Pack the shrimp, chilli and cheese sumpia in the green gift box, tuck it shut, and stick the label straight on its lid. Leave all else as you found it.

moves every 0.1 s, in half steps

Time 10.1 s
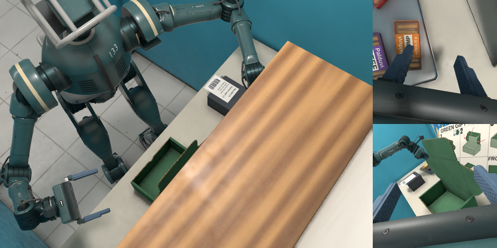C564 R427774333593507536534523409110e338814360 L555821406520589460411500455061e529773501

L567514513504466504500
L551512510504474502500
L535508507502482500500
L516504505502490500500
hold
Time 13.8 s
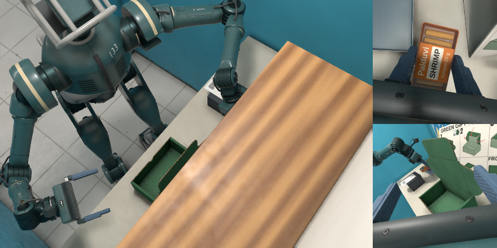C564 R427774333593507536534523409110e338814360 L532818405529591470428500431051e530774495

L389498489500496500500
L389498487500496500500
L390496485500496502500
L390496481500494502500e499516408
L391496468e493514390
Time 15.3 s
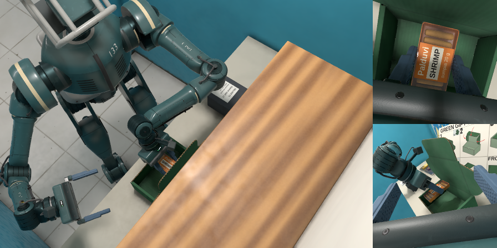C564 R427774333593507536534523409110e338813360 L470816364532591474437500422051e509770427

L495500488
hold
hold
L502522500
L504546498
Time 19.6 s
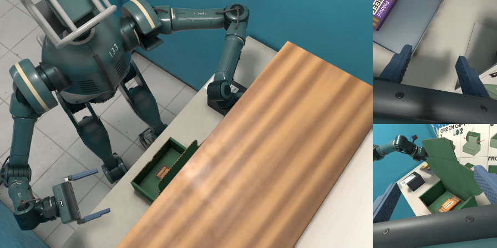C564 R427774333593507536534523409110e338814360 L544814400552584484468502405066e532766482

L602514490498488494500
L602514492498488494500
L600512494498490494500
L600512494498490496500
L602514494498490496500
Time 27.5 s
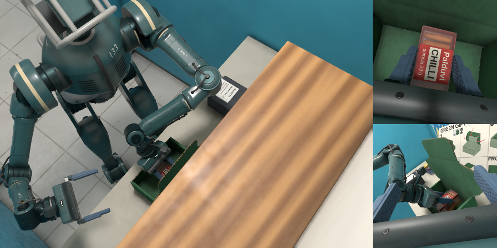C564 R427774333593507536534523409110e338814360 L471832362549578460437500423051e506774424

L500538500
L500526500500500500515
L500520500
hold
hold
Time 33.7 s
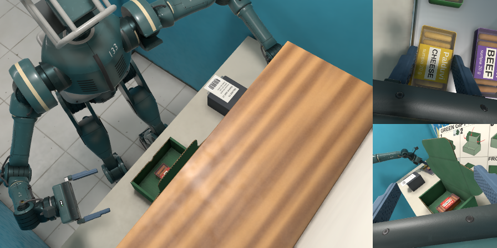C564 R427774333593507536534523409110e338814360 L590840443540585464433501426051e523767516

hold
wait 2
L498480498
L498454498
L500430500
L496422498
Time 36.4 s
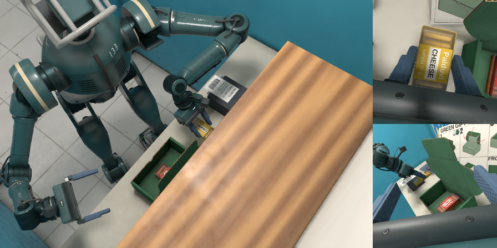C564 R427774333593507536534523409110e338814360 L499814397541585466436501423051e531765467

L427494419
L431492415
L433490415498498502500
L433492415
L437502417
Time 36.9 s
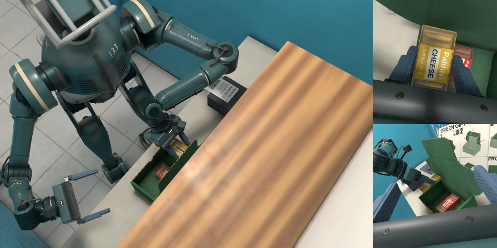C564 R427774333593507536534523409110e338814360 L480812375541585467437500423051e519766438

L442510420
L457526443e452508446
L475538466e472510470
L493528487e489508489
L500512496500500500500e496510496
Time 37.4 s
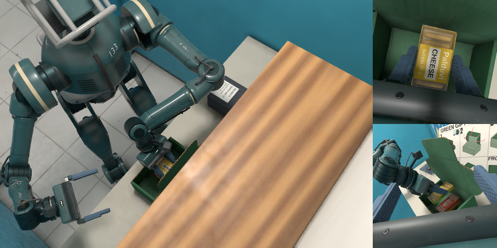C564 R427774333593507536534523409110e338814360 L471819362541585467437500423051e508768425

Le500500500
hold
hold
L500524500
L500550500
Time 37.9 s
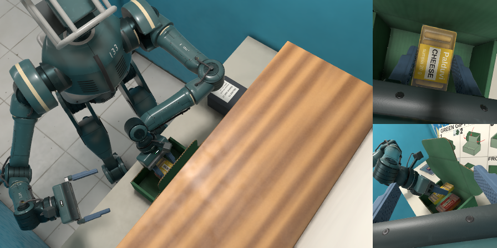C564 R427773333593507536534523409110e338814360 L471820362541585467437500423051e508769425

L500558500
L502550500
L500536502
L500526500500500500515
L500514500
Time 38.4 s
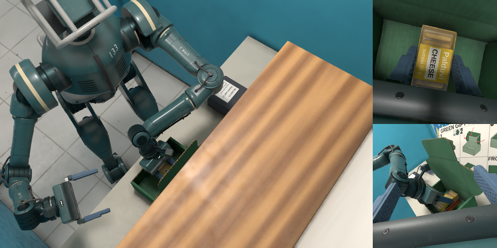C564 R427774333593507536534523409110e338814360 L471832362541585467437500422055e508775425

hold
hold
L500500500
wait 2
L500478500
L498456500
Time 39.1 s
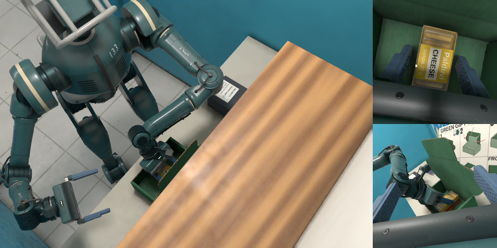C564 R427774333593507536534523409110e338814360 L471831362541585467437500423066e508775425

L496438502
L492432507500500500494
L485426519
L480426532e504448500
L491440535e507440508
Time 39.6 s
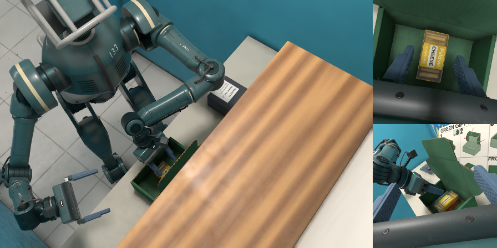C564 R427774333593507536534523409110e338814360 L468813366541585467437500423060e509765425

L507458532e518452519
L510480519
L504492506
hold
hold
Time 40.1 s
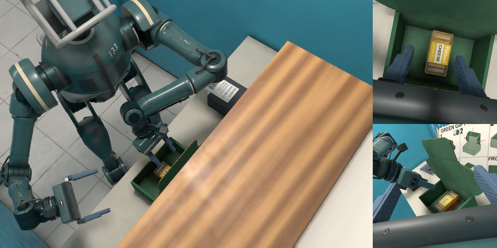C564 R427774333593507536534523409110e338814360 L469807370541585467437500423060e511759428

B499500500
B498497503
B496491509
B494484516
B492478522
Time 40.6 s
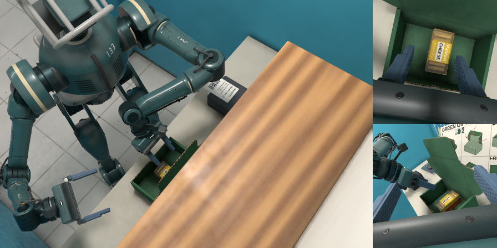C564 R427774333592507538536523410110e337814358 L468807371542585468439500421060e508759429

B489472527
B488468531
B487466534
B487464536
B486464536
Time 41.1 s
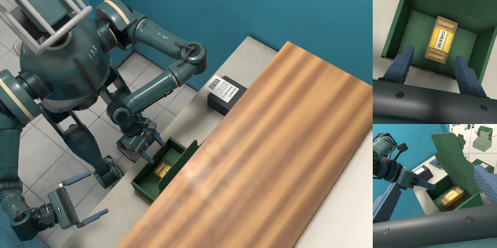C564 R424774332587507549546523414110e332814347 L460807375545585473448500415060e493759437

B487465535
B488467533
B489471529
B490475524
B492481519
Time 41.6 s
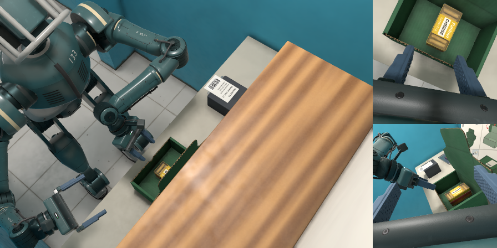C564 R421774331581507558556523420110e328814335 L452807377548585478458500409060e478759443

B495487513
B498494507
hold
hold
hold
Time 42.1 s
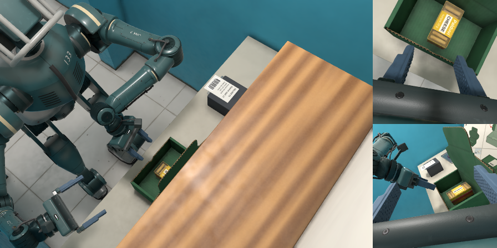C564 R420774331579507560558523421110e327814332 L451807378549585479460500408060e475759444

hold
R506502500496498504460 L506494502502508500466
R512504501491498507460 L514486505506518502500
R518506503485496511460 L523478508508526501500
R522510502481494516460 L525474508508532503500
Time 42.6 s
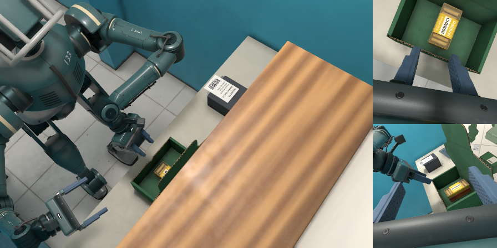C564 R423774331578515561558521421091e329811330 L453805379546586477450503413039e477757448

R526510500479492518460 L527472508510534503500
R528510502477492518460 L529472508510536503500
R530510502477494518460 L529476508510536503500
R528510502477494518462 L531476508510534503500
R528510502477492518500 L531476508510534501500
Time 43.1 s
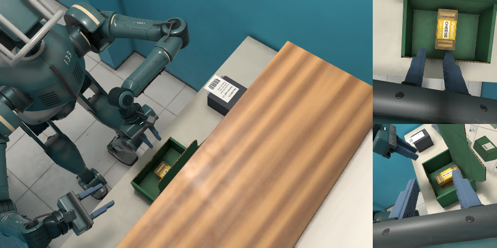C564 R430777331569539561560515422046e338801323 L460798380535590472426509434026e480754459

R528510500475492518500 L531478506510536501500
R528510500475494518500 L531480506510536503500
R528508500477494518500 L533480505510536503500
R528508500477492518500 L533482505510536503500
R528510500477492518500 L534484503510536501500
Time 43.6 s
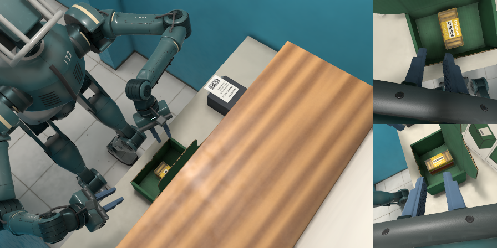C564 R437780331557561555564509424026e349791320 L469793382523593471408511462026e482753467

R528510500477492518500 L534486501512536501500
R526510498475494518500 L534486501512536503500
R526508498475494518500 L536486501510536503500
R526508498477494518500 L536488501510534501500
R528506498477492518500e541448505 L536490501510534501500
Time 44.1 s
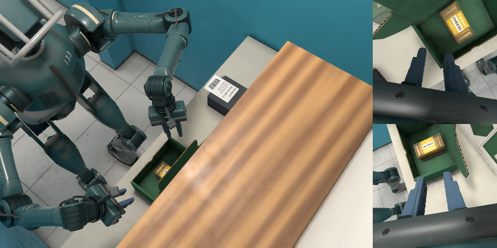C564 R444782331541580543568504427026e361781321 L478789382513596475401512494026e482753468

R528508496477492518500e541446507 L536492499510536503500
R526506498477492518500e541448511 L538492499510536503500
R526508498477494518500e539448513 L538494499510536503500
R526506496475494518500e539446517 L540494497510536501500
R526506496475492518500 L540496497510536501500
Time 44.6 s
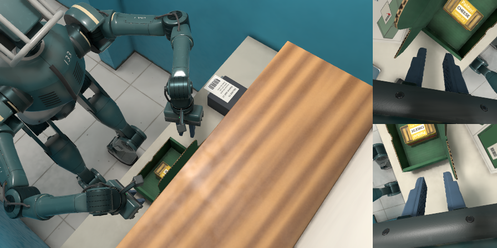C564 R451784330524593528572502431026e372767323 L488787381503598482404508527026e481752464

R528504498477492518500 L540496497512536501500
R528506496477494516500e547460532 L542496497512534501500
R524504496479494516500e543462535 L540496497510534501500
R520502496481494514500e537468533 L536498497508532501500
R514502499485496511500 L530498498508526501500
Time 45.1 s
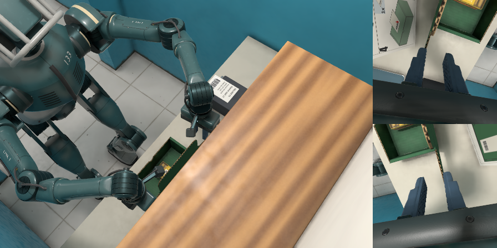C564 R458786329508599510577501436026e384757332 L498786380496600491417502556026e478750454

R510500499491498507500 L522496498506518502500
R506502498494498502500 L510498499502510500500
R502500500
L500500500
hold
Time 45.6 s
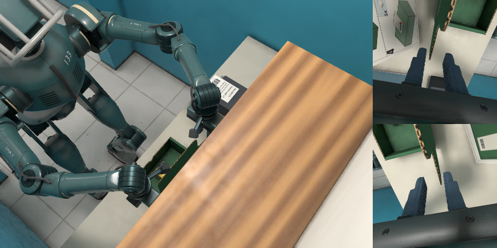C564 R459786329505600505578500437026e386755335 L501786380495600494423500563026e477750451

R500504498 L500502500
R502516498 L500516498
R504528498 L502530496
R506536498500498500500 L502538496
R504536498 L500536496
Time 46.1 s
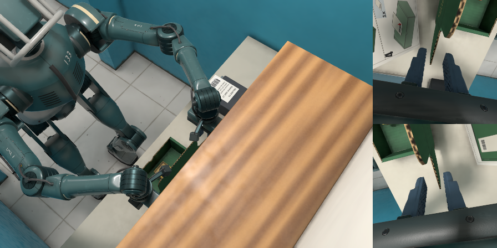C564 R460791328505600505578500437026e386758334 L501791380495600494423500563026e477752451

R502534498 L498534496
R502532500 L498534498
R502532502 L500532498
R502528502 L500528498
R500518500 L500518498
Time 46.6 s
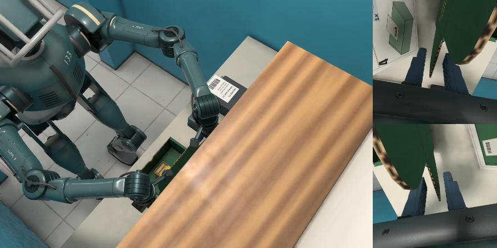C564 R461799328505600505578500438026e386762333 L501799379495600494422500563026e478756452

L500506500
hold
R500498502500500500474 L500498500500500500474
hold
R502500500 L500500500
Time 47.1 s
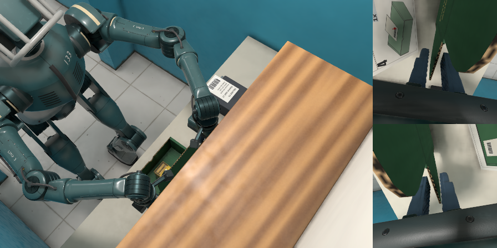C564 R461800328505600505578500438017e385763333 L501800379495600494422500563019e478757452

hold
R500500500
hold
hold
R500500500500500500500
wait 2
R498500502500510500500 L498500502500490500500
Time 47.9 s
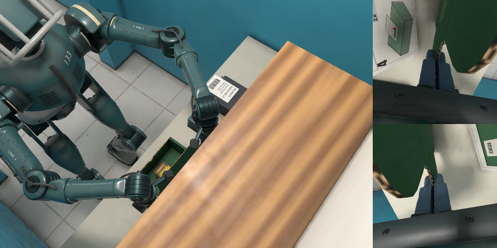C564 R461800328504600506578500438002e386762333 L501800379496600494423500563002e478757452

R496500502500520500500 L494500502500478500500
R494500504500530500500 L492500505500470500500
R494500506500536500500 L492500505500466500500
R493500509500538500500 L490500505500462500500
R493500509500538500500 L490500503500462500500
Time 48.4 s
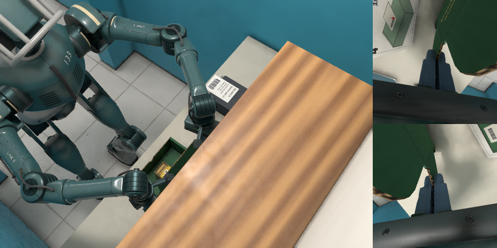C564 R459800330506600504559500420002e383764331 L499800380498600493409501541002e479757455

R495500508500538500500 L490500503502462502500
R497500508500538500500 L490500503502462502500
R497500510500538500500 L490500503500460500500
R497500510500538500500 L488500503500460500500
R497500510500538500500 L490500501500462500500
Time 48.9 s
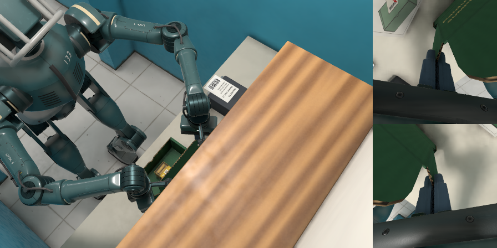C564 R458800332507600502529500404002e382765330 L497800381500600493400500507002e480757457

R497500510500538500500 L490500499500462502500
R499500510500538500500 L490500499500462502500
R501500508500538500500 L490500499500462500500
R501500510500538500500 L490500499500462500500
R499500510500540500500 L490500497500462502500
